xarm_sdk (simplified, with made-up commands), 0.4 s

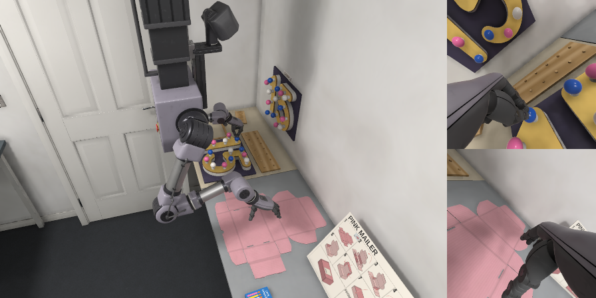R 295 -302 964, 1 -11 -99, 100 8 0, 96, tips 15 -12 123, 26 105 124, 5 106 125, -16 106 122, -40 102 103. L 384 388 895, 0 0 -100, -100 0 0, 0, tips 14 -39 125, 20 -48 125, 5 -47 124, -11 -40 64, -27 -38 58. Base. Camera -88 -1136 2082, 19 75 -63, 97 -26 -2
right.set_servo_cartesian([295.3, -301.8, 963.9, -179.9, 6.5, 94.4])
right.set_gripper_position(850)
right.move_thumb(15.0, -12.1, 123.1)
right.move_index(25.9, 105.4, 124.4)
right.move_middle(5.0, 106.3, 125.3)
right.move_ring(-16.1, 106.2, 121.7)
right.move_little(-39.7, 102.0, 103.2)
left.set_servo_cartesian([384.3, 388.4, 895.4, -179.9, 0.2, -90.2])
left.set_gripper_position(0)
left.move_thumb(14.3, -38.5, 125.1)
left.move_index(20.5, -48.2, 124.9)
left.move_middle(5.0, -47.0, 123.7)
left.move_ring(-11.4, -40.4, 64.5)
left.move_little(-27.1, -37.6, 58.3)
base.move(0.0, 0.0, 0.0)

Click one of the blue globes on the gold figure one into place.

right.set_servo_cartesian([295.0, -303.1, 964.6, -179.9, 6.5, 94.4])
right.move_thumb(15.0, -12.0, 123.1)
left.set_servo_cartesian([362.4, 412.8, 914.4, -180.2, 0.0, -82.6])
left.move_thumb(15.2, -43.7, 124.0)
left.move_index(20.5, -49.6, 125.0)
left.move_middle(5.0, -50.0, 125.1)
left.move_ring(-11.4, -40.4, 64.8)
left.move_little(-27.1, -37.6, 57.3)
base.move(0.2, 0.1, 0.0)
